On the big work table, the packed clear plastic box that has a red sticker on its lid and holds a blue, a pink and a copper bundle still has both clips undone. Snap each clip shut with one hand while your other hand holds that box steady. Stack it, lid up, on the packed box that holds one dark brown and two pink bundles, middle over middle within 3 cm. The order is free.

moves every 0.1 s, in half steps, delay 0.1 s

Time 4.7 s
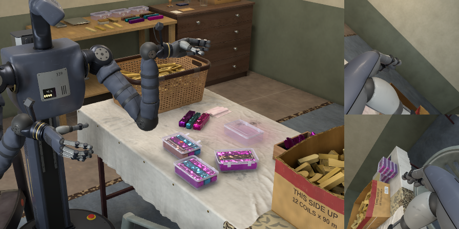C525 R430669578596505526524522406096t515488623i521606624m504606625r487607622l472604602e332724615 L530631694596512474473506404096t515512623i521394624m504394625r487393622l472396602e472709690

R500468500e495462507 L500468500e493466506
R500480500e492472508 L498480499e492478509
Re496488505
L500500500
hold
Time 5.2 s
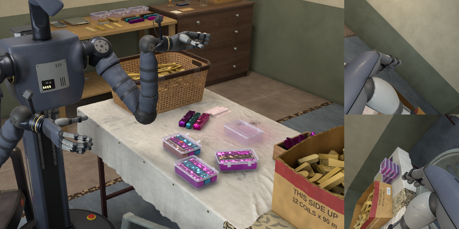C525 R430664578596505526524522406096t515488623i521606624m504606625r487607622l472604602e331716616 L529625694596512474473506404096t515512623i521394624m504394625r487393622l472396602e470702691

hold
hold
R497498501 Lt500501500i500498500
Lt500507497i500492496m500495498r500498499
Lt498514492i500486492m500487492r500491495l500495497
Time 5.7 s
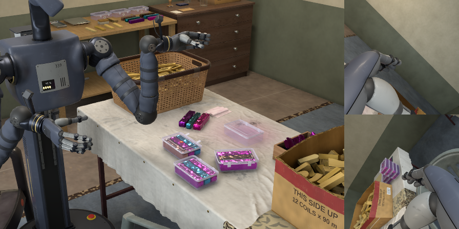C525 R430664578596505526524522406096t515488623i521606624m504606625r487607622l472604602e331716616 L530625694596512474473506404096t515512623i521394624m504394625r487393622l472396602e471702691

Lt500520488i500480487m500484489r500488492l499491494
Lt500517487i500481485m500485488r500480486l498484486
Lt500511490i500489490r500485489l498484484
Lt500504494i500494493m500492493r500491492
Lm500495496r500496496
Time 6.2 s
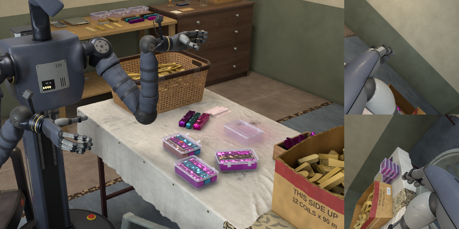C525 R430664578596505526524522406096t515488623i521606624m504606625r487607622l472604602e331716616 L530625694596512474473506404096t514536607i521372609m504374611r487372607l471380590e471702691

Lt501500499l499497496
Rt500499500i500502500 Ll499497496
Rt500493497i500508496m500504498r500502499
Rt499485492i500516491m500512493r500509495l500505497
Rt500480488i500518488m500520487r500513492l499509494
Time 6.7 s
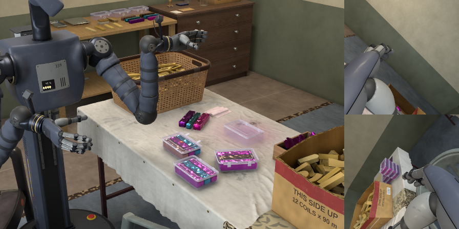C525 R430664578596505526524522406096t515484622i521608623m504608624r487608621l472604602e331716616 L530625694596512474473506404096t515536606i521370607m504370608r487369605l470378587e471702691

Rt500483488i500519486m500519486r500520486l498516486
Rt500490490l498516484
Ri500506493m500506495r500509492
Rt500498497i500502497m500502498r500504496
Rl499503496
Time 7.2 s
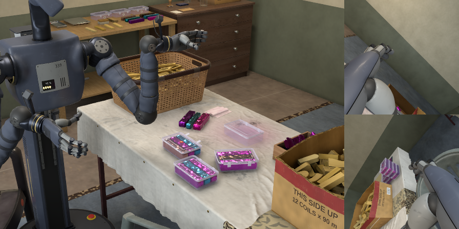C525 R430664578596505526524522406096t515464607i521629608m504630609r487629606l471621588e331716616 L530625694596512474473506404096t515536606i521370607m504370608r487369605l470377586e471702691

R503504508497498501500l499503496 L499508502502502501500
R511512520495494502500 L500522504503504503500
R518524539490488502500t500501500 L501542507508506508500t500500501i500501501m500500501
R526536560485482504500 L502566510512510512500
R533544574481478505500t500501501i500499501m500499501r500499501l499502498 L502582514513514515500t500499501r500501501l499498498e456554555
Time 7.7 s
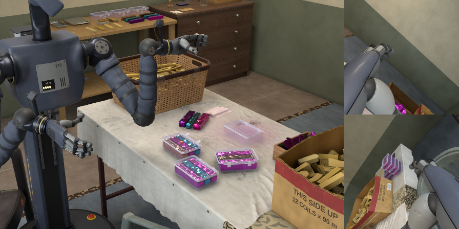C525 R433667584594508532530517406096t515464606i521630607m504630608r487631605l470622587e330717617 L530632695594517471469509405096t515536606i521371607m504370608r487369605l470377586e468705694

R537548580478476506500 L502590516513516515500e449556567
R539550580479474508500t500501501m500499500 L503594519515514515500i500501501m500501501e441554570
R538550582479474508500m500499500 L505596519515514515500e434548570
R537548580478474506500m500499501 L505596518513514515500r500501501l501500501e432542571
R538550582478474506500m500500501 L505594519512512512500t500496503i500502501m500502501e434534585
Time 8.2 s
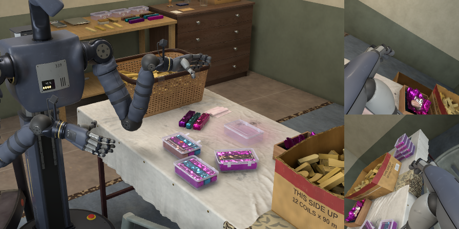C525 R443681607584522550551502414096t515465607i521629608m504629609r487630606l469624585e327719621 L531658699586533462455516412096t515535607i521372608m504371610r487370605l469376584e453720711

R538550582478474506500t500501501i500499501m500501500r500499501l501499501 L501594522512512512500t499500500i500501500m500501500e435524589
R538548582477476507500t500504503i500497502m500499500 L497594527512512512500t500498502i500502501m500502501e435514603
R538548582479476508500t500500501i500499500r500499501 L490592528511512514500t500502499i500499499m500501500l500500501e435502609
R540548583480474506500t500502502i500498501m500497502 L480588531511512514500t500498502i500500501m500501501e429494602
R540548583478474506500t500499499i500501500m501500500 L471586535510510511500t500501500m500499500e423484601
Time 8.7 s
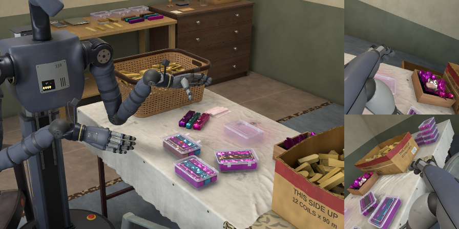C525 R453695630568539562570489429096t515467609i521627609m504628610r487629607l470623586e332719621 L529684705577548457443520420096t515534609i521373609m504373610r487371606l470376585e435725737

R538548582478476506500t500503502i500498502m500500501 L463582539510510511500t500498501i500499500m500500501e426468614
R537548584477476507500t500501500i500501499r500499501l500500501 L459578539512512512500t500501500i500501501r500501501e425456607
R539550585479474508500t500503502i500499500m500499501 L454576539512512512500e426444603
R540550583479474508500t500499499 L450574539512512512500t500499501m500501500r500501501l500500499e427438592
R540548583478476506500i500500501 L444568539512512512500t500499500e435428589
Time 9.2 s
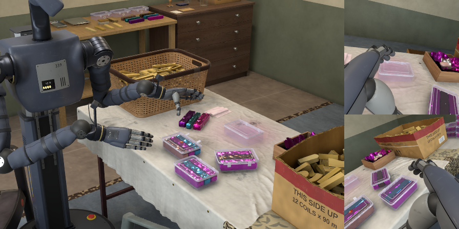C525 R464710653550556566585482451096t515469610i521626609m504627611r488628607l470622587e343718621 L518706716566560455433522429096t515533609i521374610m504373611r487372607l470378587e415716766

R539548585478476506500i500502499r500499500 L439564539511512514500r500501501l500500499e435424574
R539548585478476506500t500502502i500499500m500499501l500501499 L436560537511514514500e428428554
R537546584478476506500t500499499i500499500m499500500r500499501e568474504 L432556536513514515500t500499501i500501501l500498498e427432538
R537544580480476506500t500502501i500497502m500499500e576456485 L434550532514512513500t500496503i500503502m500501501e435436528
R530538566482480505500t500506504i500496503m500497501e572448479 L445540526510510511500t500501500i500501500m500499500
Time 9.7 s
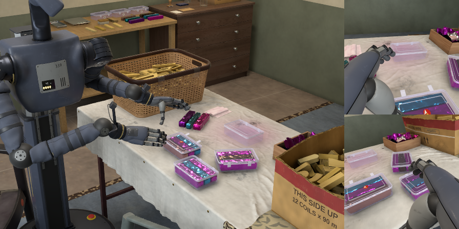C525 R474723676531572563595479477096t515468610i521626610m504626612r488627608l470622587e360713623 L501723726553573456422521440096t515532610i521374611m504374611r488373608l471379589e396697784

R523530547488486503500t500508506i500495504l500500501e557456486 L461530520508508508500t500501500m500500501
R514518528492492503500t500507505i500496503e534470493 L477518512504506506500
Rt500494497i500503499m500502500e514486498 L489508504i500499500
L497500501500500500500
hold
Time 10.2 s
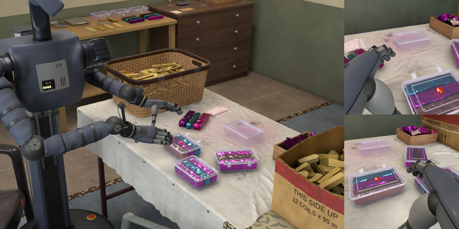C525 R478729685523578559597481488096t515472614i521623613m504625613r488626609l470622587e373704620 L493729730547577457418519446096t515532611i521375611m504374612r488373608l470378587e388687787

hold
hold
L504512495498500504500m500501500r500501501l500501501
L508528491498500505500t500497502i500503502m500503502r500503502l501502503
L514544484494500508500i500502501m500502501r500503502
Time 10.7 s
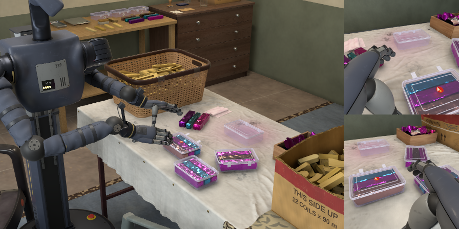C525 R478729684523578559597481487096t515468611i521625611m504626612r488626609l470622587e373704620 L493731729546578457418517445096t515532611i521375611m504374612r488374609l471379588e388688787

R500500500 L517558481493498512500t500498502i500503503m500503503r500504503l501502503
L517560481493498512500t500497503i500504504m500505504r500505504l501503503
L516554483493500510500t500497502i500504504r500505504l500505505e532526492
L512542488495500507500i500507505m500505504r500505504l500504504e526518496
L508530491496500505500t500498501i500507505m500505504r500505504l500505504
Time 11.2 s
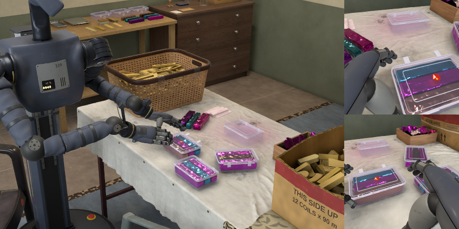C525 R478729684523578559597481487096t515468611i521625611m504626612r488626609l470622587e373704620 L498745724539579452417506444096t515527615i521380616m504381617r488381614l472385594e396696784

L504516495t500497501i500508504m500505503r500505503l500505504
Lt500497502i500508504m500506503r500506504l500505504
Lt500496502i500503501m500506503r500506503l500505504
Lt500496503i500501501m500505503r500506503
Lt500496503m500504503r500506502l500507504
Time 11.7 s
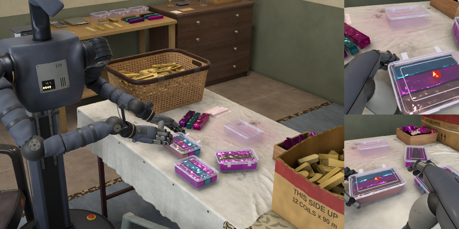C525 R478729684523578559597481487096t515468611i521625611m504626612r488626609l470622587e373704620 L498748724538579451417504444096t515522617i521387620m504389623r488389620l472392600e398698783

Lt500496502i500501500m500505502r500505502
Lt500494503m500505501r500504501
Lt500494503m500501500r500502501l500499500
Lt500496502
Lt500494501i500503501m500502500
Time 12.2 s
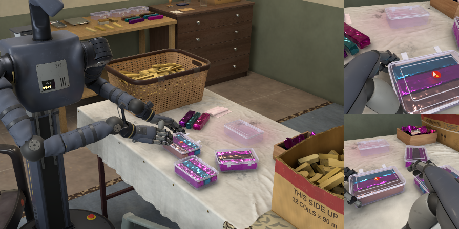C525 R478729684523578559597481487096t515468611i521625611m504626612r488626609l470622587e373704620 L498748723538579451417504444096t515518621i521387620m504392624r488394621l471397603e398698783

Lt500488503i500507503m500505501r500502501
Lt500484503i500510503m500507501r500503501
Li500509503m500507501r500504501
Li500509503m500507501
Lt499490502i499510503m500508501
hold
Lt498490502r501504501
L497502501500506500500
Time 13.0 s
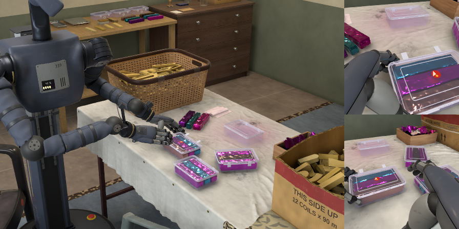C525 R478729684523578559597481487096t515468611i521625611m504626612r488626609l470622587e373704620 L498748723538579451417504444096t516511622i521389620m504393625r487394622l472397603e398698783

L492502503500512500500
L487500505500518500500
L484500506500524500500
L482500505500528500500
L482502505499530502500t496490502i500510504
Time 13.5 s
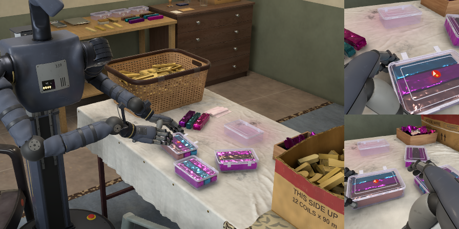C525 R478729684523578559597481487096t515468611i521625611m504626612r488626609l470622587e373704620 L496748724532579447411505455096t516512622i521389620m504393625r488394622l472397603e399692789

L482502505499530502500
L483502504500530500500e518456528
L483502504500530500500e500478511
L484502502499528502500e487494501
L484502502500526500500e486500496
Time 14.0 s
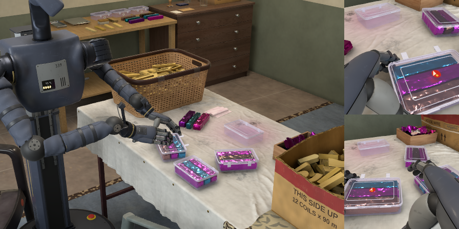C525 R478729684523578559597481487096t515468611i521625611m504626612r488626609l470622587e373704620 L491748725516579440402505480096t516512622i521388621m504393625r488394622l472397603e403680796

L485502500500526500500e490500498
L487502499502526501500e496500498
L487502499500526500500t495491502m501509502e500500500
L486502496500524500500e505498502
L488502497500520500500e507498503
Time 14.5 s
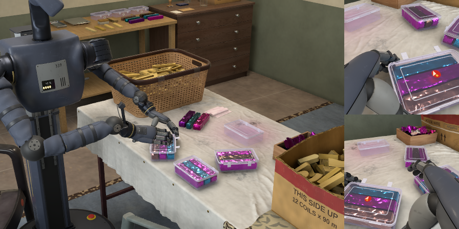C525 R478729684523578559597481487096t515468611i521625611m504626612r488626609l470622587e373704620 L487748725502579438400505503096t516512622i521388621m504393625r488394622l472397603e400681796

L493502497500514500500e507498503
L496502498
hold
hold
R503512503501500503500t500501500i500499500m500499500r500499501l500499501e509490495 Lt497493502i499508503m500506501r501503501e497504497
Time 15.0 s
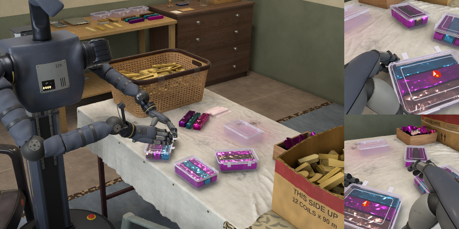C525 R478729684523578559597481487096t515468611i521625611m504626612r488626609l470622587e373704620 L485748725496579439401505513096t515513622i522388621m504393625r488394622l472397603e401680796

R505526509501500507500t500503502r500497502l501499502e518480493 Lt499498500i500503501m500502500r500501500e491510492
R510544511501500512500t500504503i500497502m500499501l501498502e523484503 L498500499t500501500i500499500m500499500r500499500e489514491
R512556516501498513500t500502502m500497503r500497503l500500501e524492519 Lt500502499i500498499m500498499r500498499l500498499e489514491
R512558518501498512500t500503502i500496503m500496504r500495504l501497503e523498528 Lt500503498i500497498m500497498r500497498l500496497e490514489
R510552517501500512500t500503502i500496503m500495504r500495504 L498496499t499504497i500497497m500496497r500496497e488512488
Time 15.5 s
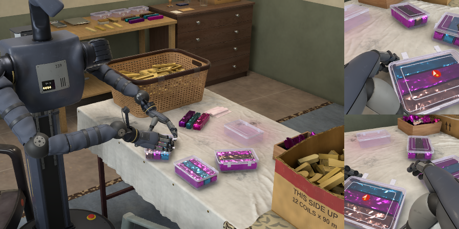C525 R479738687516578560599488488096t515471613i521623613m504624613r488623611l471620589e377701621 L485748725496579439401505513096t516515621i522386620m504391625r487393621l472396603e399683794

R507542514500500509500i500496503m500495504r500494504l501497503 L500484500504504502500t499509496i500489491m500487491r500487492l499486489e486514487
R504530511500500504500t500502501i500497503m500494504r500495504l500497503 L502468501511508500500t500512494i499492494m500490493r500489493e489510491
R502516505t500502501i500496503m500494504r500495503l500497503 L502462496517512501500t503509495i499496497m500492494r500491494l499488490e504500502
Rt500503501i500496503m500494503r500494503l500496503 L501464494523516502500t502505496r500495496e515502505
Rt500503502i500494503m500495503r500494503l500496504 L501476492528518501500t499502498e521516498
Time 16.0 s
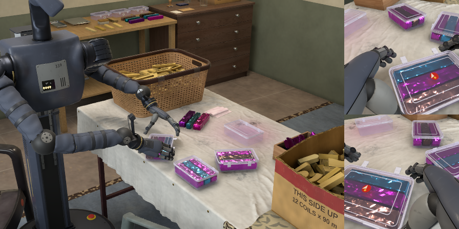C525 R481748690511579561599495488096t515475615i521617617m504616620r488615617l472616594e381701627 L485743725492583445402503519096t516527615i521377613m504379616r487380613l471382592e396685792

Rt500504502i500495503m500495503r500495503l500496504 L503490488526516501500r500498499e522528490
Rt500504503i500495503m500495503r500496503l500494504 L503496488520512500500e520524489
Rt500504502i500501499m500495502r500495502l500496503 L501498494514510502500e515518491
R497502501499500502500t500503502m500495501r500494501l500493504 L499498497
R497502501t500505503i500502499m500499500r500495500l500495503
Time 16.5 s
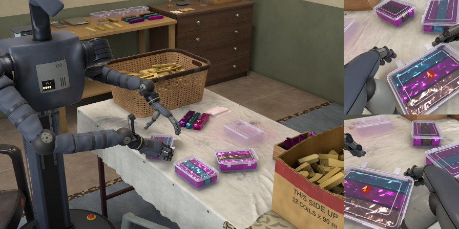C525 R481748690512579561599495488096t515481619i521612621m504608624r488607622l472606601e381701627 L485740724485592465405497532096t515529613i521378613m504377615r487377611l471381590e401690790

Rr500496500l500496503
Rt500505503i500501500m500501500r500501500l500495503
Rt500506502i500497501m500498501r500503500l499504498
Rt500513503i500494502m500495501
Rt501519504i500491503m500492501r500501500l500505497
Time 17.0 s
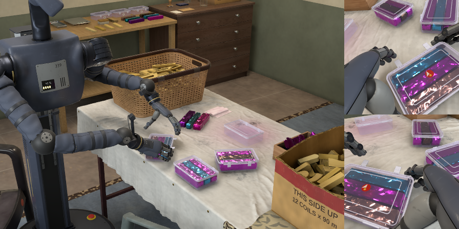C525 R481748690511579560599496488096t515482621i521615619m504610624r488605622l472599605e381701627 L485740723485593465405496532096t515529613i521378613m504377615r487377611l471381590e402691790

Rr500499501
Rm500491501
Rt499511501i499491503m500490501r500498500
Ri499491503r500499500 L500502500
L500514500e493518486
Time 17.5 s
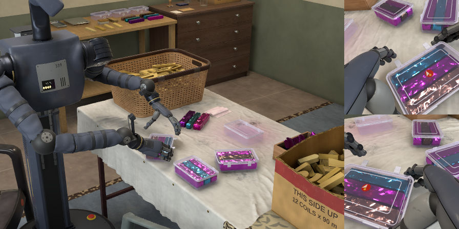C525 R481748690511579560599495488096t516490622i521613620m504609624r488605622l472604602e381701627 L485740723485592465405496532096t515529613i521378613m504377615r487377611l471381590e402691790

L500526500e491524481
L500532500
L500532500
Rt498508502m500490502 L496528500
L493520501
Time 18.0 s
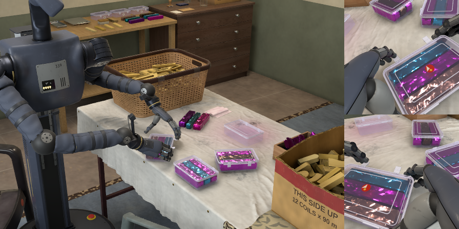C525 R481748690511579560599495488096t516490622i521613620m504609624r487605622l472604602e381701627 L485746724485592465405496532096t515529613i521377613m504377615r487377611l471381590e400695787

L494510499
L498502499
L502486495
L507472484
L504464460
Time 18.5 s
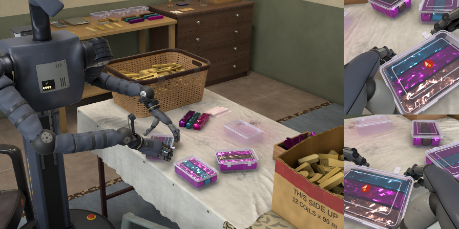C525 R481748690511579560599495488096t516489622i521612620m504608625r488604622l472604602e381701627 L485748723485592465405496532096t515529613i521378613m504377615r487377611l471381590e399695786

L499462438
L493470421
L491482417
Rt497509502i500492503m500491501 L492504440
L493526466e505516485
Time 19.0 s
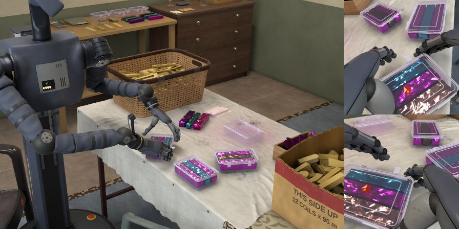C525 R481748690511579560599495488096t516489622i521612620m504608625r488604622l472604602e381701627 L484740707485593465405496532096t515529613i521378613m504377615r487377611l471381590e405704780

L495536487e499502497
L496534498
L495528502e493496501
L491520500e497492507
L494510499e499494508
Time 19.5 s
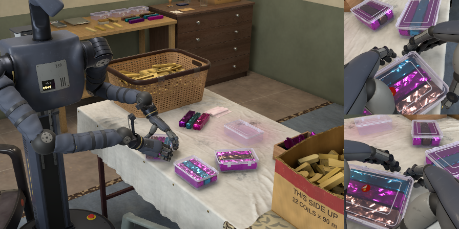C525 R481748690511579560599495488096t515489622i522612620m504608625r488604622l472604602e381701627 L483748702485592465405496532096t515529613i521377613m504377615r487377611l471381590e405706778

hold
hold
hold
Rt499504501i500496502m500495501 L502498505501496498500e498494505
R499500497t499500500i500500501m500499500 L504498511499494497500e493488510
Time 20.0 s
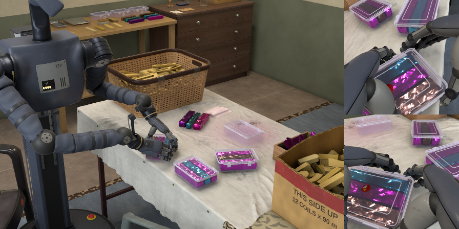C525 R481748690511579560599495488096t515489622i522612620m504608625r488604622l472604602e381701627 L482749702485593465405497532096t515529613i521377613m504377615r487377611l471381590e405705779

Rt500498499i500501499m500501499r500502500l500502499 L504496515497492497500e491486511
R500498496t500497498i500502498m500502498r500503499l500503498 L504496515497490497500t500499500m500501500r500501501l501501501e487488510
R498486490t500496498i500503497m500503498r500505498l500504497 L503496512496488494500t500496502i500502501m500502500e478494499
R495468481t500494497i500508494m500507495r500512492l500509493 L501498512497490492500t500497502i500503503m500504503r500503503l501504503
R491446470497500497500t502486493i500514489m500512491r500515490l498515488 L499498506497492492500t500497502i500505504m500504504r500506504l500505505
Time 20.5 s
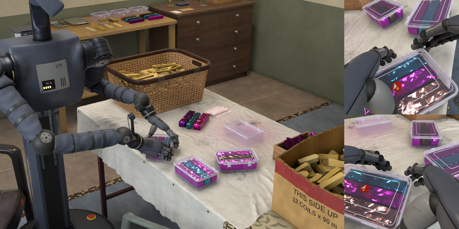C525 R481746689511579560599496488096t515484620i522616618m504612622r487609621l472607600e380701626 L484748706492592462403501523096t515527614i521379614m504379615r487377612l472382591e402702781

R484430462492502494500t503484491i499510492l499512490 L498498499499496493500t500498501i500505503m500504503r500506504
R473424462482502490500t501488492i499504497m500510493r500509494l499508493 L497500497500498496500t500498501i500507504m500505503r500506504l500504503
R467424466473504486500t498495495r500506495e480476445 Lt500498501m500505503r500505503l500505504
R463430470472504485500e487464446 Lt500497502i500504503m500504503r500506503l501500500
R466438474473502486500t498500499e487470455 Lt500497502i500504503m500504503r500506503l500499500
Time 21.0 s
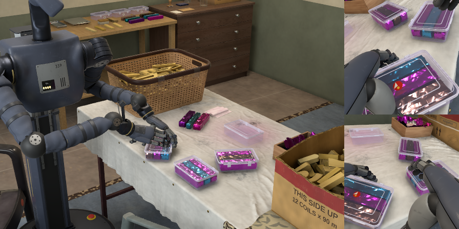C525 R475728679520586547598485487096t516468610i521626610m504626612r487626609l470622587e375697614 L483748706497592461402506520096t515523617i521387620m504386621r487386618l471388596e397703779

R474452480479502489500e491482472 Lt500496502i500505503m500505503r500505503
R482468486486502492500 Lt500496502i500501500m500505503r500504502
R492484494493500497500 L499502502500500500500t500497502m500506502r500504501
Lt500496502m500506501r500505501
Lt500496503m500501500r500499500
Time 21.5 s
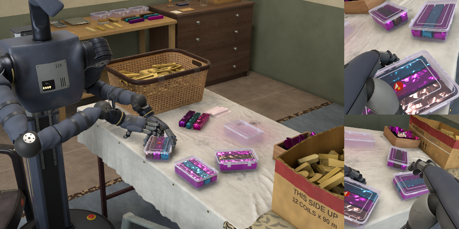C525 R470718674527590534596476488096t515468610i521626610m504627612r487627608l470622587e373692607 L484748706498592461402506520096t515518620i521388621m504392625r488393621l472388597e397703779

R499500502 L498500499t500497501i500502501m500501500r500502501l500507505
Lt500489503i500506502m500503501r500504501
Lt500479504i500510503m500507501r500503501
Lm500507501r500504501
Lt498482504i500509503m500507501r500504501l499505503
L500500500t498482503i500510503m500508501
L503488499
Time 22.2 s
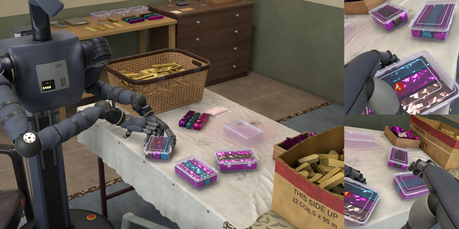C525 R469718674527590534596476488096t515468610i521626610m504627612r487627608l470622587e373692607 L484748706498592461402507521096t516514621i521390621m504394625r487394621l473391599e397702779

L509472495t497481504i500509503
L526452490
L544438484t495482503i501511503m502509501r501505501l498500500
L556436481
L561442481
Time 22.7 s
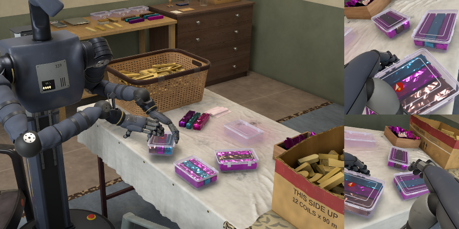C525 R470718674527590534596476488096t515468610i521626610m504627612r487627608l470622587e373692607 L489739704497592461402506520096t516514622i520390621m503393625r487395622l474395602e404704779

L550456485
L533468488t495482503i501511504l497498499
L516482494
Lt495482503i501512504m502510501r502506501l496497499
hold
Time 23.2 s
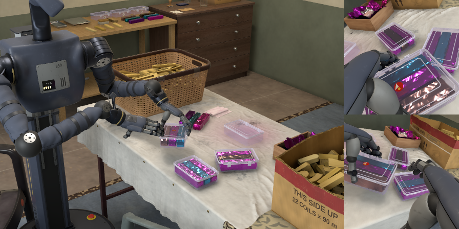C525 R470719674527590534596476488096t515468610i521626610m504627612r487627608l470622587e373692607 L500729701497592461402506520096t515513622i521390621m503393625r487394621l473392600e420707778

hold
L507498499500494500500i500511503l499497498
L518496495500486500500
L528496491500476500500t497483502r500508502l501497498
L538498488500468500500t498484503l502500500
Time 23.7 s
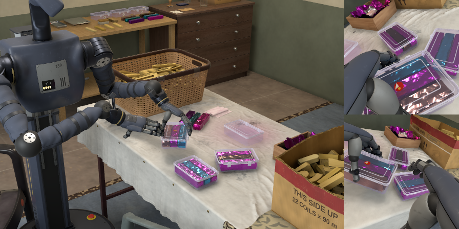C525 R470719674527590534596476488096t515468610i521626610m504627612r487627608l470622587e373692607 L502729700499592461401506516096t514513622i522390621m504392625r488393621l470388597e421709776

L543496486501464498500
L546496485501462498500i499512504l501508505
L546496485500462500500l500501500
L546496485500462500500
L546496485501462498500t498482503i500510503m502510501l500500501
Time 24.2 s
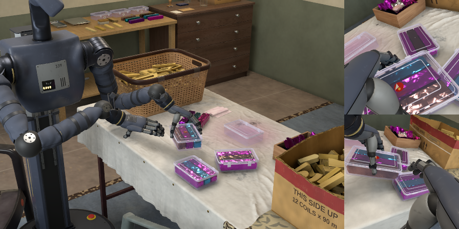C525 R470719674527590534596476488096t515468610i521626610m504627612r487627608l470622587e373692607 L514729696512592462402506482096t514514621i521391622m504393625r488394621l472391599e428720759

L546496485500462500500
L544496484500462500500
L545494483500462500500
L547494483502462501500e545502432
L547496483502462501500t499484503i499511503l500501500e546496435
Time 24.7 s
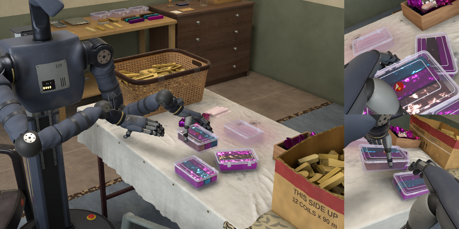C525 R470719674527590534596476488096t515468610i521626610m504627612r487627608l470622587e373692607 L527729692525592469414506449096t514513622i521390622m504392625r488394621l472390598e437725738

L546496485501462498500
L547496483501462498500
L547496483500462500500t497484502r500508502l500502502
L547496483500462500500
L547496483500462500500
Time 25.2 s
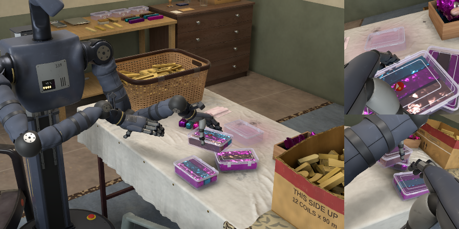C525 R470719674527590534596476488096t515468610i521626610m504627612r487627608l470622587e373692607 L541729688534592480438506422096t516513622i521390621m504392625r488394621l472390598e449722720

L547494483500462500500t496486502m502512501l501500500
L547494483500462500500t495486502l501505503
L547494483500462500500
L547496483501462498500
L547496483501464498500t494486502m502513502r501509502l501500500e561440457
